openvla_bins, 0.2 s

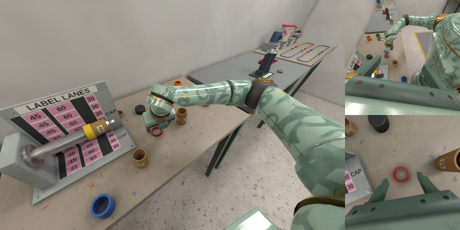R -62 50 532, -16 46 87, 90 -30 32, 76. L -245 22 99, 73 8 67, 38 77 -51, 110. Base. Camera 449, 0 -73 -68

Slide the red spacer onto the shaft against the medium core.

127 130 130 127 128 128 176 128 128 128 128 128 128 255 128 128 128
